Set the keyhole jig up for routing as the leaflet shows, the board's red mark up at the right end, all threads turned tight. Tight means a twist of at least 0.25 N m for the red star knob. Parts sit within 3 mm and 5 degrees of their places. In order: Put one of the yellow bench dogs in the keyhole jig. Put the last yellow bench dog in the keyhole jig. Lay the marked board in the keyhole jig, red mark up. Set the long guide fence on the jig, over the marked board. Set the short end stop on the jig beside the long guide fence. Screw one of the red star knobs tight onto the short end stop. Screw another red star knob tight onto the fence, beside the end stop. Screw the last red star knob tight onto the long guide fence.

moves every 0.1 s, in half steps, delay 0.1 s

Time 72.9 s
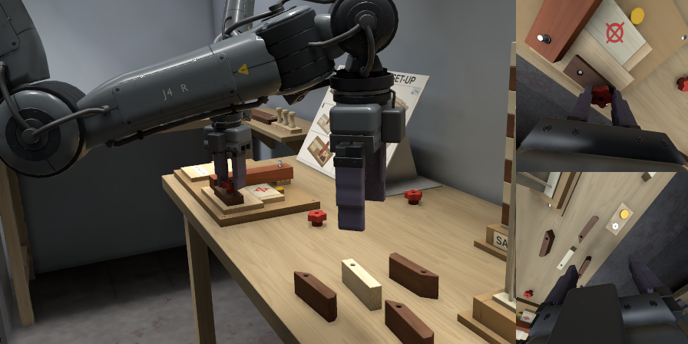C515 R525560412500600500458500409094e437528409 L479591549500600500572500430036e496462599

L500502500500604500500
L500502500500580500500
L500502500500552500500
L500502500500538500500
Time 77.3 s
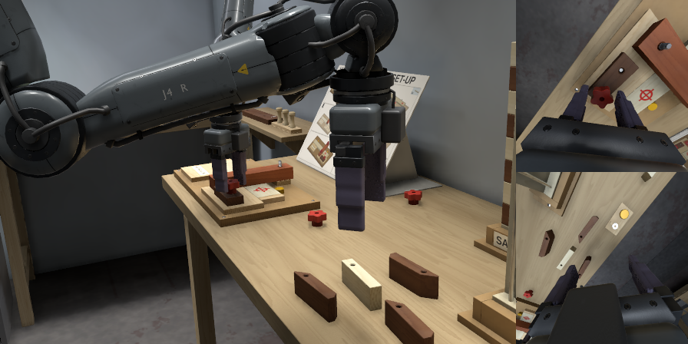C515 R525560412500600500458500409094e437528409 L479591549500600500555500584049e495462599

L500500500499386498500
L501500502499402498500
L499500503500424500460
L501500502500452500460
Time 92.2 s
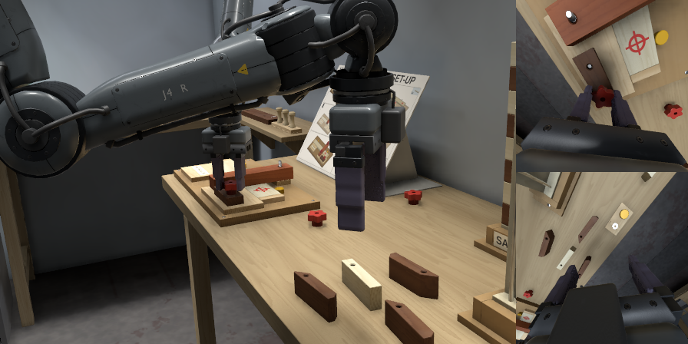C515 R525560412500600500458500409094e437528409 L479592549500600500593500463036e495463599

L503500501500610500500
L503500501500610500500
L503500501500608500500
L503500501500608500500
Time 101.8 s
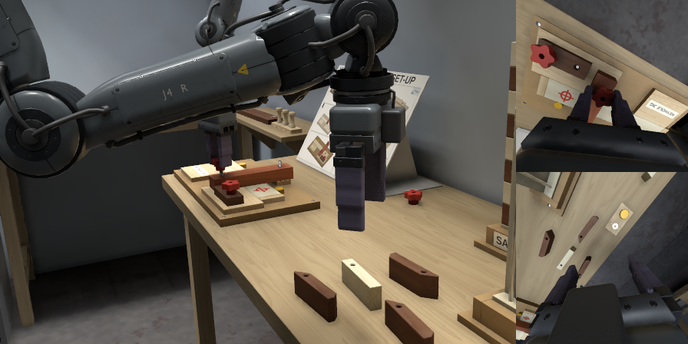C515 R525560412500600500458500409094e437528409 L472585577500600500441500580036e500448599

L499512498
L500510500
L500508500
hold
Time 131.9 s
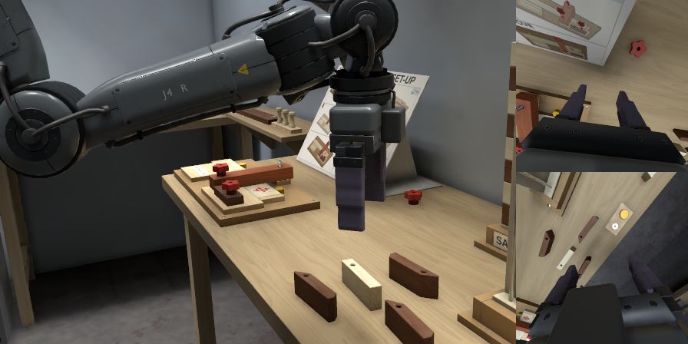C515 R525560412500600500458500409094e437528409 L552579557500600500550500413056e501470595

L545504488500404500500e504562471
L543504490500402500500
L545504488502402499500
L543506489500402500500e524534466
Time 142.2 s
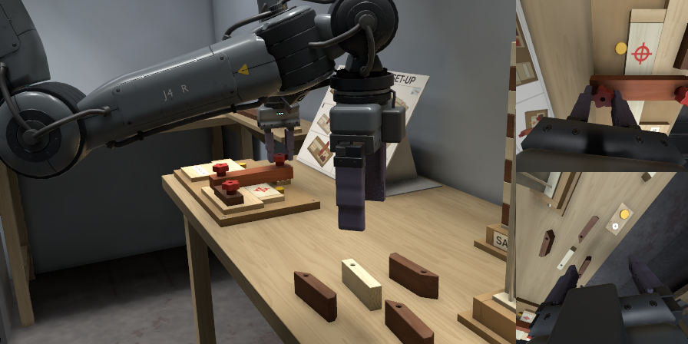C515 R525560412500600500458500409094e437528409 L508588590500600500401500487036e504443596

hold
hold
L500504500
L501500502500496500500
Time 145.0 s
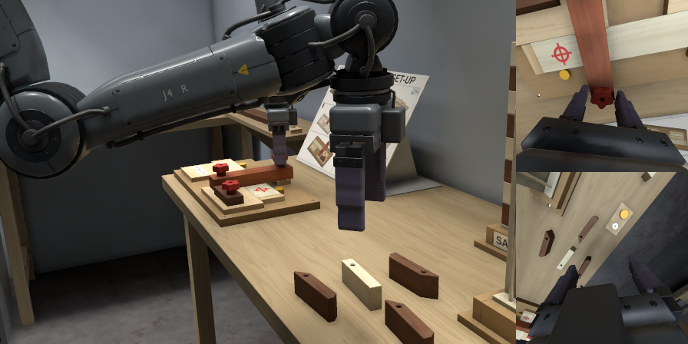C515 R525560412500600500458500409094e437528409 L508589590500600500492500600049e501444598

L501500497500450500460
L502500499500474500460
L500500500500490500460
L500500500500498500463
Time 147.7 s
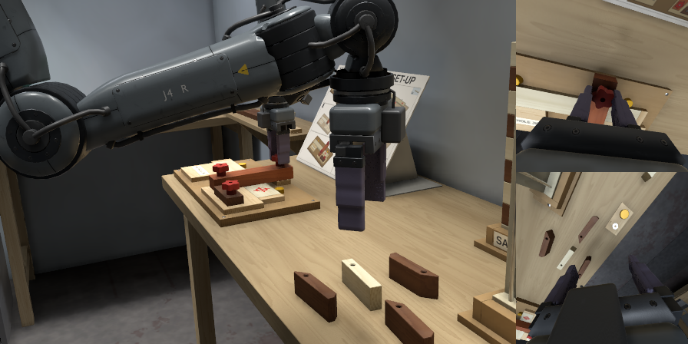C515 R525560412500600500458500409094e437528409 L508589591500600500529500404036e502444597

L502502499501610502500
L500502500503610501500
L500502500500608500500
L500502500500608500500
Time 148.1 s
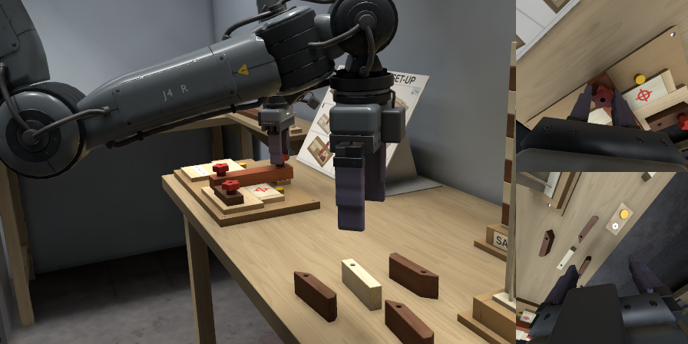C515 R525560412500600500458500409094e437528409 L508589590500600500449500414036e503444597

L500502500500606500500
L500502500500590500500
L500502500500570500513
L500502500500542500500
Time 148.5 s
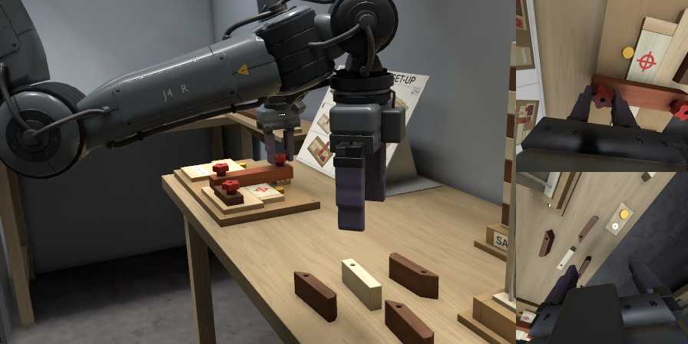C515 R525560412500600500458500409094e437528409 L508589590500600500404500473036e504444597

hold
hold
hold
hold
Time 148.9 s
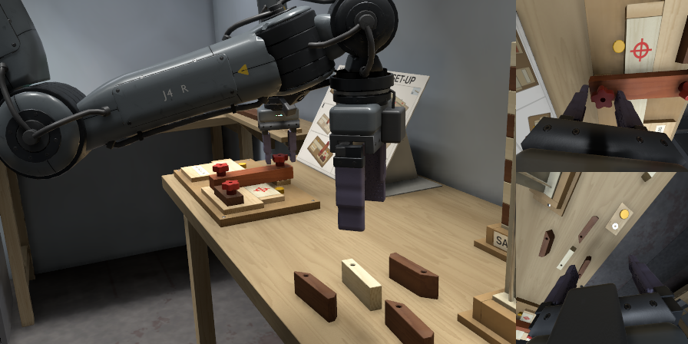C515 R525560412500600500458500409094e437528409 L508589590500600500400500491049e504444597

L500500500500494500500
L499500498500470500500
L497500499500440500500
L498500501500412500500
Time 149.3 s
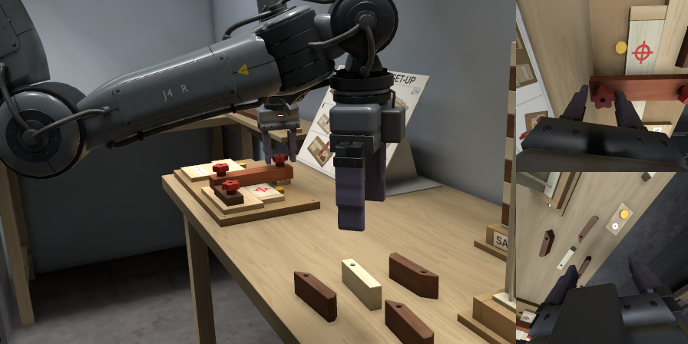C515 R525560412500600500458500409094e437528409 L508589590500600500402500481049e504444597

L500500500500392500500
L500500500500384500500
L500500500500384500500
L498500501500384500500
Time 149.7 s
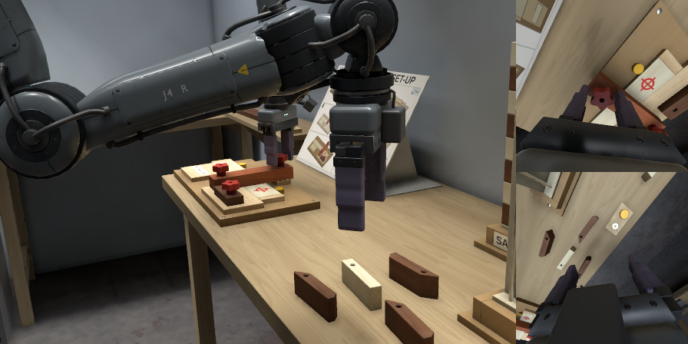C515 R525560412500600500458500409094e437528409 L508589590500600500442500418049e503444597

L500500500502384499500
L500500500502384499500
L500500500499384498500
L500500500499384498500
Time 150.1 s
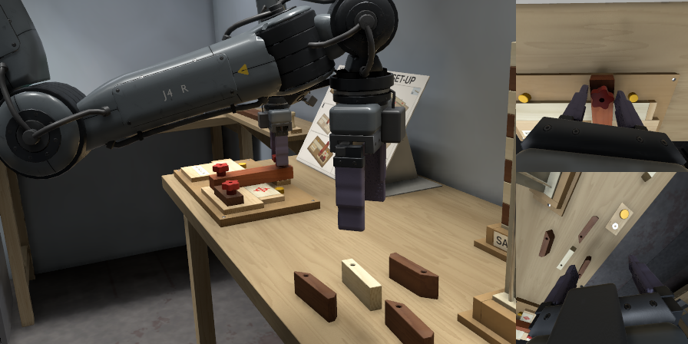C515 R525560412500600500458500409094e437528409 L508589590500600501526501403049e502444598

L500500500500382500500
L500500500500384500500
L500500500500384500500
L500500500500384500500
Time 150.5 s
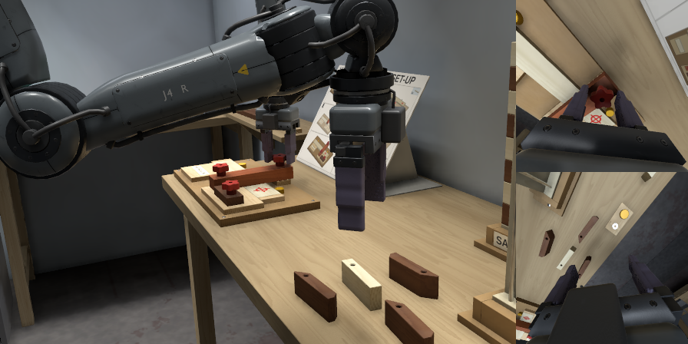C515 R525560412500600500458500409094e437528409 L508589590500600500591500459049e502444598

L500500500500382500500
L500500500500382500500
L500500500500384500500
L502500499500384500500
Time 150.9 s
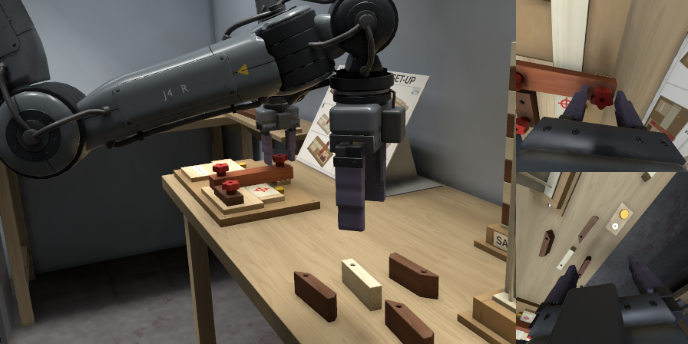C515 R525560412500600500458500409094e437528409 L507589590500600500589500545049e501444598

L500500500500384500500
L498500501500384500500
L499500498499386498500
L499500498499402498500
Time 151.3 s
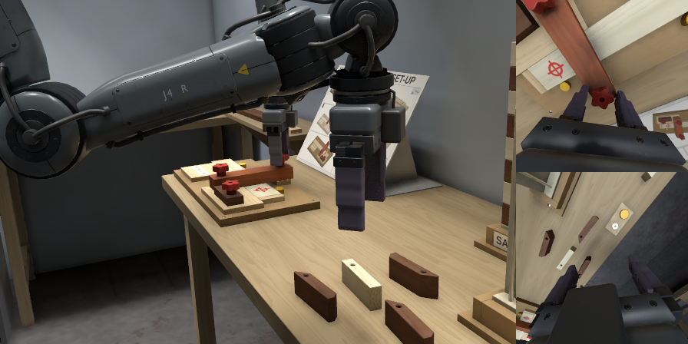C515 R525560412500600500458500409094e437528409 L508589590500600500522500597049e501444598

L501500497500424500460
L502500499500450500460
L500500500500474500460
L500500500500490500500
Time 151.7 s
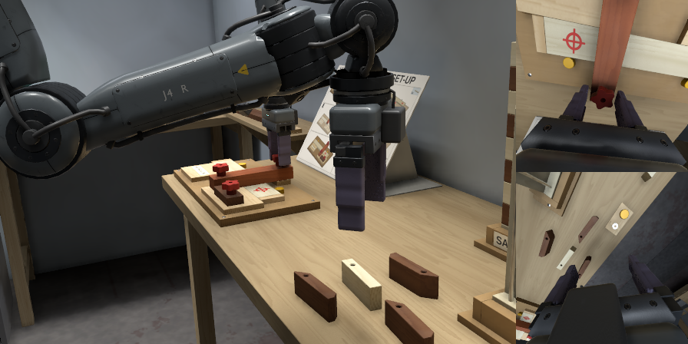C515 R525560412500600500458500409094e437528409 L508589590500600500465500594049e500444599

hold
L500500500500500500462
hold
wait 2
L500500500500528500500
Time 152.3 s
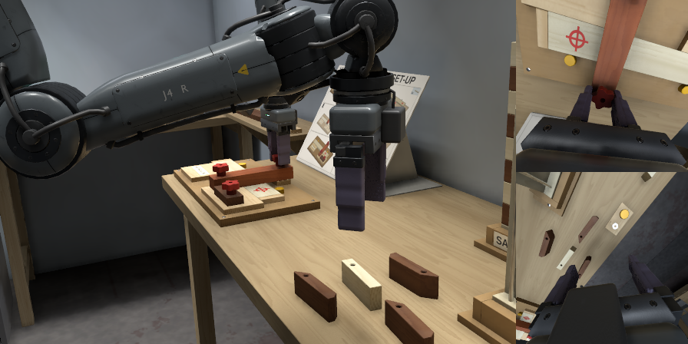C515 R525560412500600500458500409094e437528409 L508589590500600500460500592036e500444599

L500500500500560500500
L500500500500584500500
L500500500500600500500
L500500500500606500500
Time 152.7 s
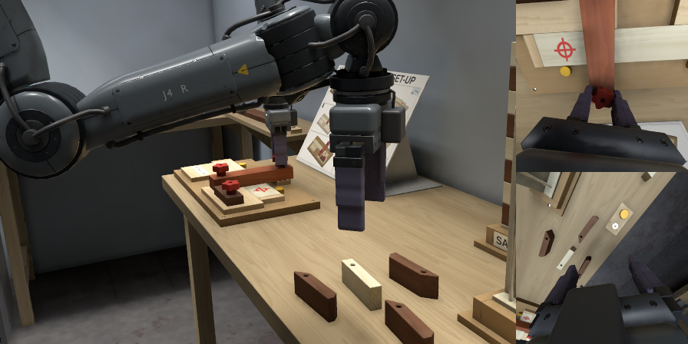C515 R525560412500600500458500409094e437528409 L507589590500600500498500600036e501444598

L500500500501608502500
L500500500501608502500
L500500500500608500500
L500500500500610500500
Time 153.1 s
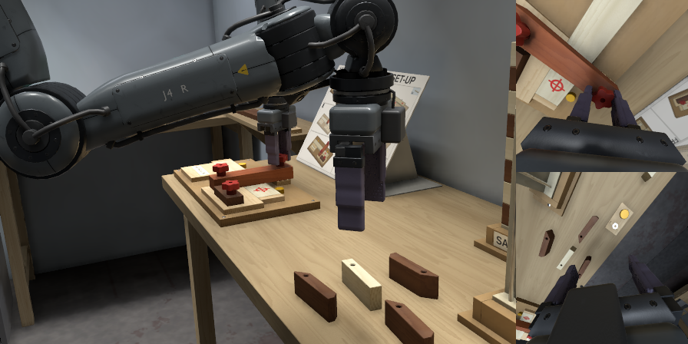C515 R525560412500600500458500409094e437528409 L507589590500600500571500570036e501444598

L500500500500610500500
L500500500500608500500
L500500500500608500500
L500500500501608502500
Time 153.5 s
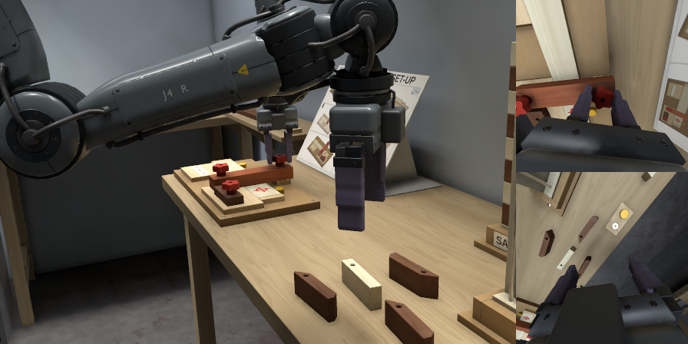C515 R525560412500600500458500409094e437528409 L507589590500600500600500495036e501444598

L500500500501608502500
L500500500500608500500
L500500500500610500500
L500500500502610499500
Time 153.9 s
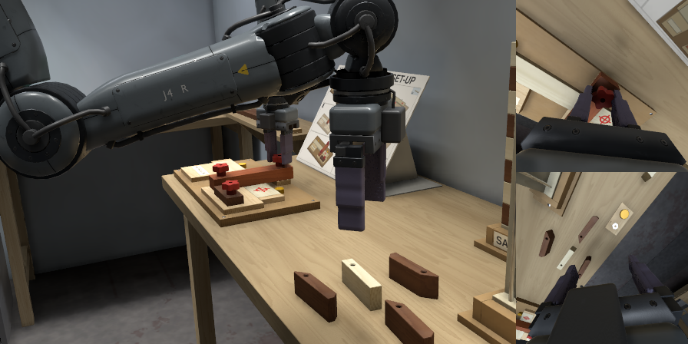C515 R525560412500600500458500409094e437528409 L507589591500600500565500424036e502444598

L500500500502608499500
L500500500501608502500
L500500500501608502500
L500500500502608499500
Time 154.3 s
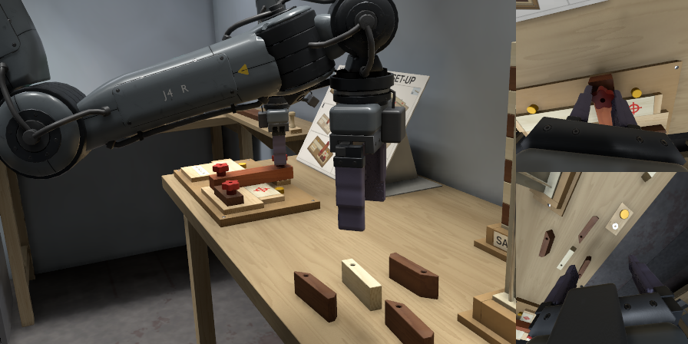C515 R525560412500600500458500409094e437528409 L508589591500600500488500401036e502444597

L500500500502608499500
L500500500500608500500
L500500500500606500500
L500500500502592499500
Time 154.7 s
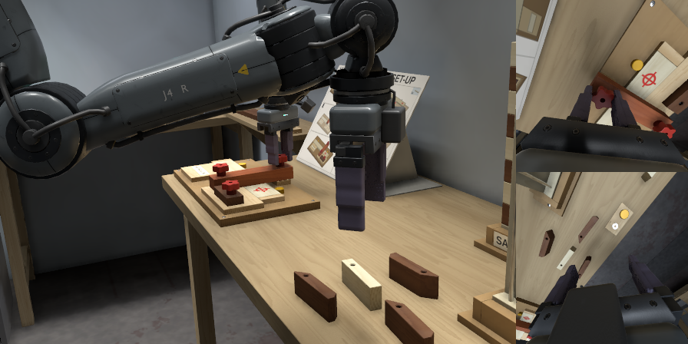C515 R525560412500600500458500409094e437528409 L508589590500600500419500441036e503444597

L500500500502572499513
L500500500500540500500
L500500500500514500500
hold
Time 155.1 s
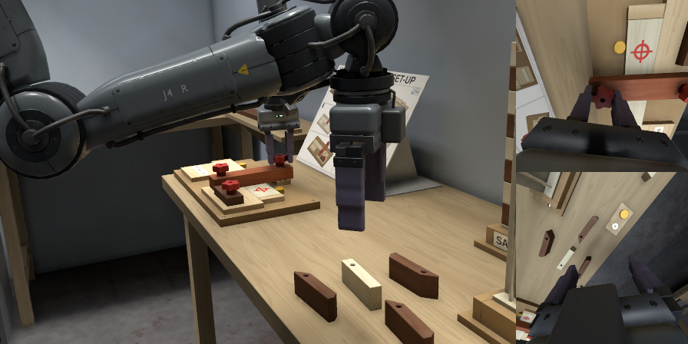C515 R525560412500600500458500409094e437528409 L508589590500600500400500490036e503444597

hold
hold
L500500500500494500500
L500500500500472500500
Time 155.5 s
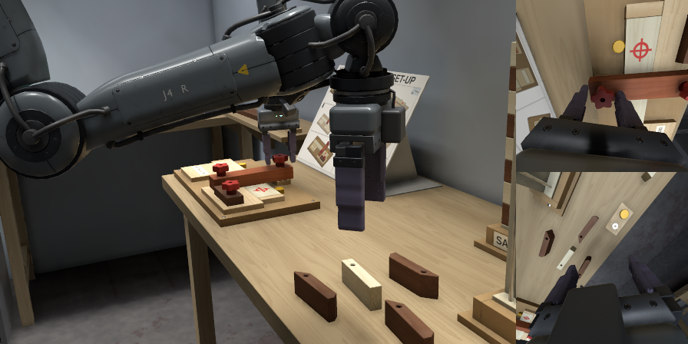C515 R525560412500600500458500409094e437528409 L508589590500600500400500491049e503444597

L497500499500446500500
L497500499500422500500
L498500501500404500500
L500500500500398500500
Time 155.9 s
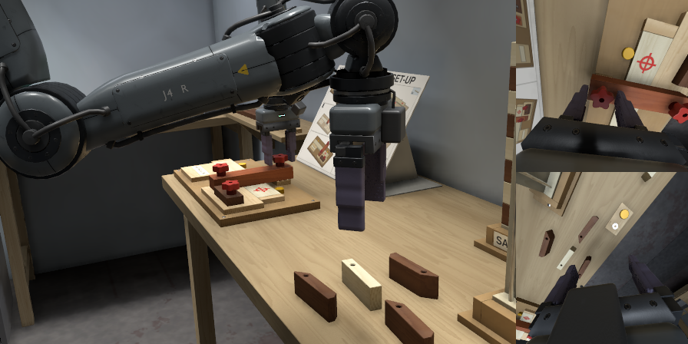C515 R525560412500600500458500409094e437528409 L507589590500600500411500455049e503444597

L500500500500398500500
L500500500500396500500
L500500500502396499500
L500500500502396499500
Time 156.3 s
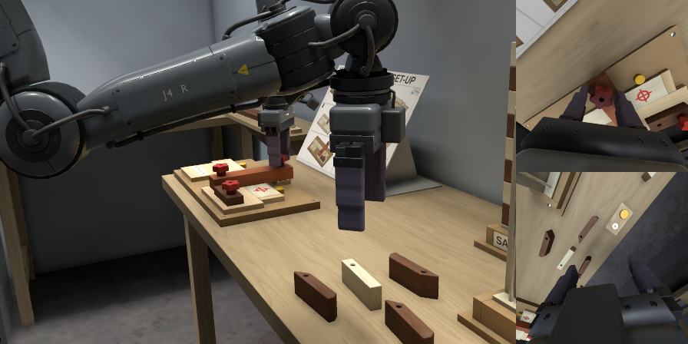C515 R525560412500600500458500409094e437528409 L508589590500600500468500405049e503444597

L500500500500396500500
L500500500499396498500
L500500500499400498500
L498500501500414500500
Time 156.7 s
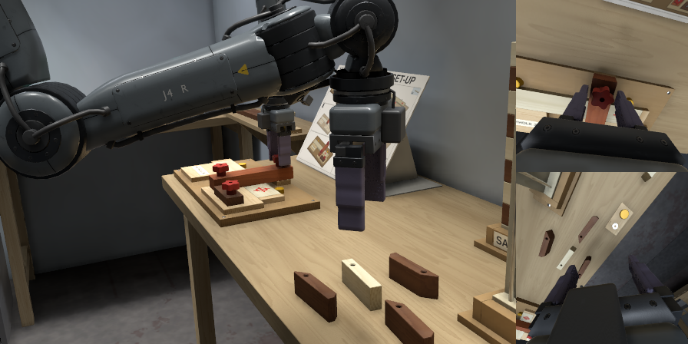C515 R525560412500600500458500409094e437528409 L508589590500600500545500411049e502444598

L499500503500432500460
L500500500500454500460
L500500500500476500460
L500500500500490500500
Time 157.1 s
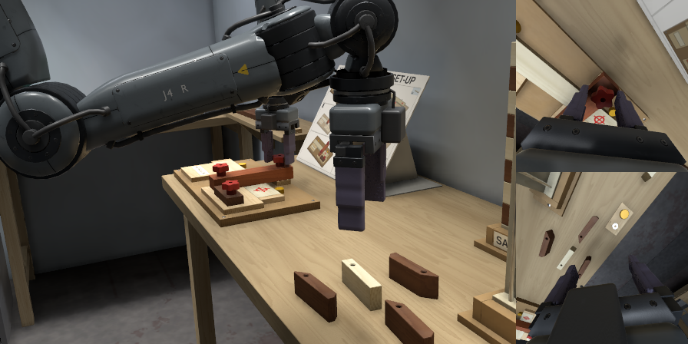C515 R525560412500600500458500409094e437528409 L507589590500600500584500445049e502444598

L500500500500498500460
L500500500500500500490
L500500500500500500490
L500500500500500500490
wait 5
L500500500500528500500
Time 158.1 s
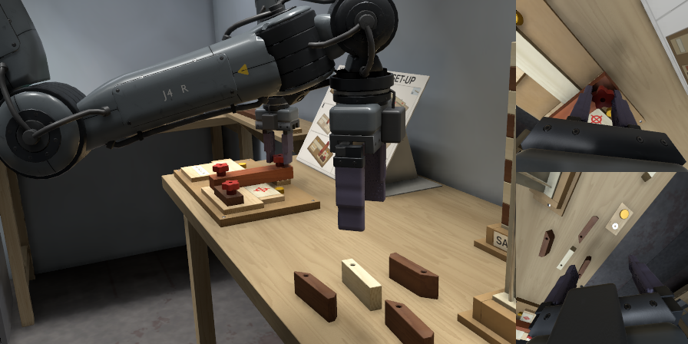C515 R525560412500600500458500409094e437528409 L507589590500600500586500449036e502444598

L500500500500558500500
L500500500500582500500
L500500500500598500500
L500500500501604502500
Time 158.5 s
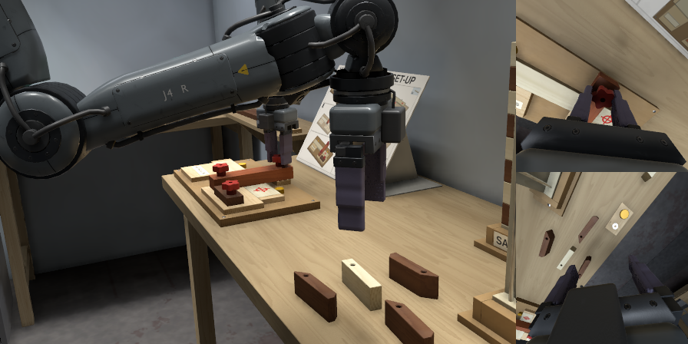C515 R525560412500600500458500409094e437528409 L507589590500600500560500420036e502444598

L500500500501606502500
L500500500500608500500
L500500500500608500500
L502500499501608502500
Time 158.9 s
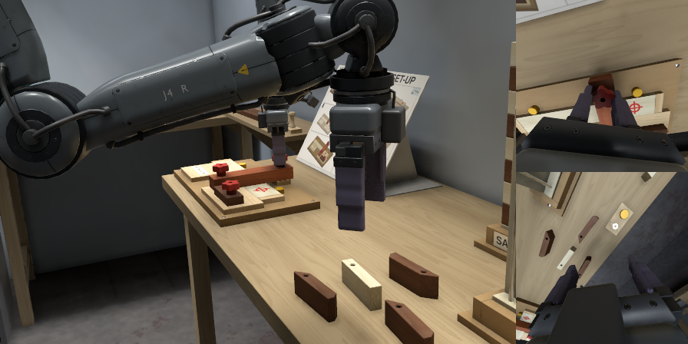C515 R525560412500600500458500409094e437528409 L508589591500600500485500401036e502444598

L502500499501604502500
L500500500500590500500
L499500498500574500500
L499500498500558500500
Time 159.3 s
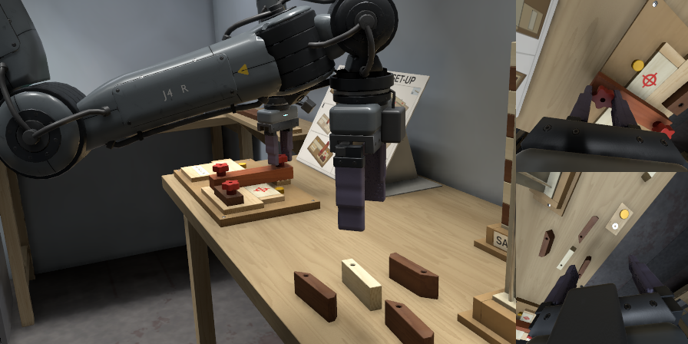C515 R525560412500600500458500409094e437528409 L508589590500600500422500437036e503444597

L499500498500544500500
L500500500500528500500
hold
L500500500
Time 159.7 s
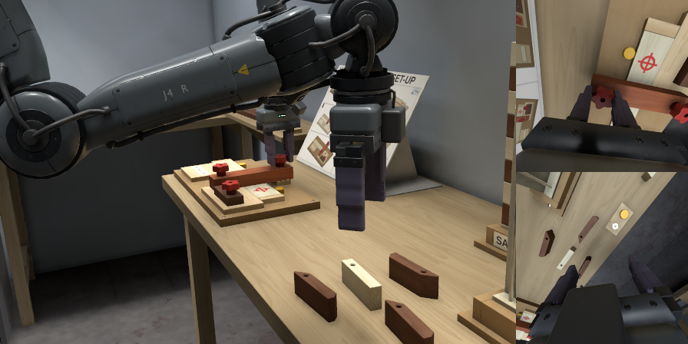C515 R525560412500600500458500409094e437528409 L508589590500600500406500465037e503444597

hold
L500500500500502500513
hold
hold
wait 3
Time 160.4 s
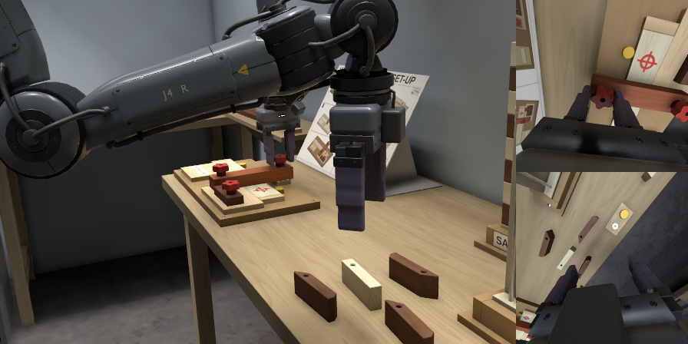C515 R525560412500600500458500409094e437528409 L508589590500600500406500466049e503444597

hold
hold
L500484500e516484490
L499464498e520460486
L492438496e526436478
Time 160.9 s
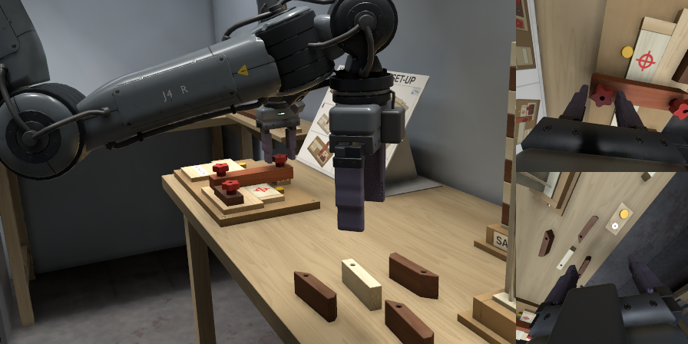C515 R525560412500600500458500409094e437528409 L508587590500600500406500466050e504443596

L480422492
L457422486
L439430480
L433444475
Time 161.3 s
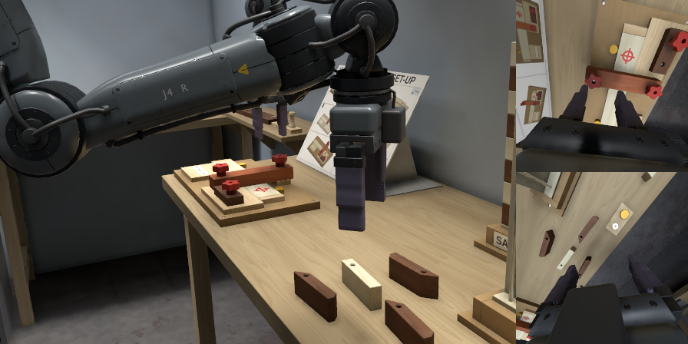C515 R525560412500600500458500409094e437528409 L501571588500600501406501466050e510427590

L440458477
L458474485
L476486492
L488494496
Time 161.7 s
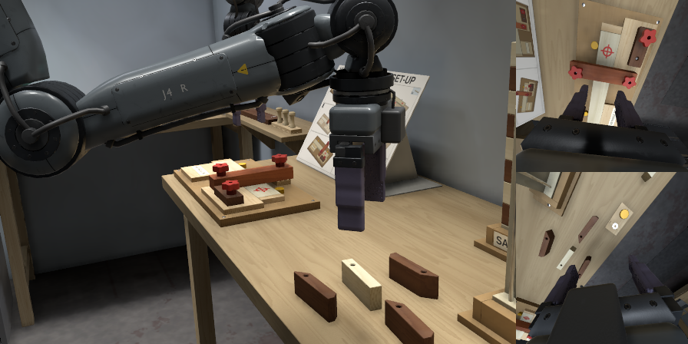C515 R525560412500600500458500409094e437528409 L490563584500600501406501466050e511420587

L495498498
hold
hold
L500500500
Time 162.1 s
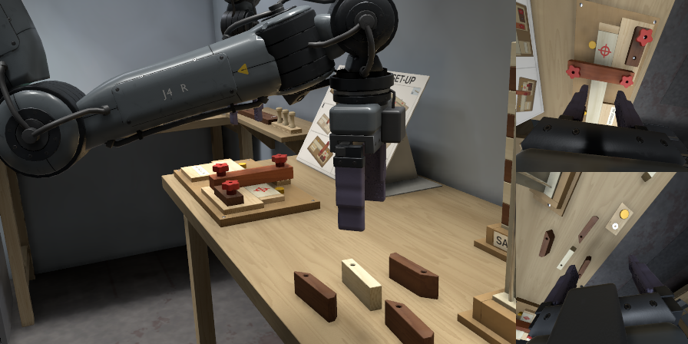C515 R525560412500600500458500409094e437528409 L489562583500600500406500466050e511420587

hold
hold
hold
hold
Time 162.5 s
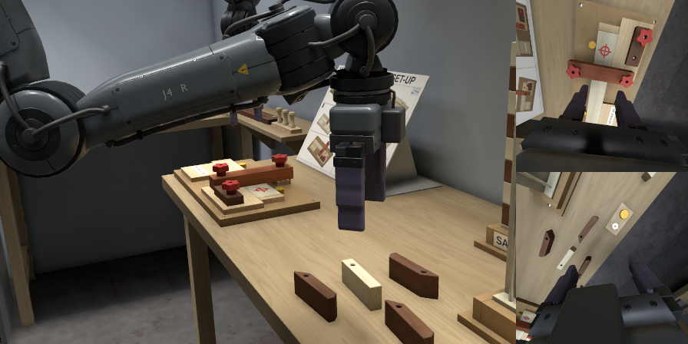C515 R525560412500600500458500409094e437528409 L489562583500600500406500466050e511420587

hold
hold
hold
hold
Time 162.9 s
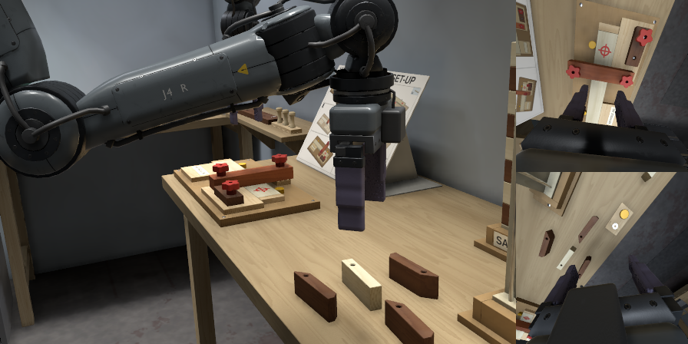C515 R525560412500600500458500409094e437528409 L489562583500600500406500466050e511420587

done
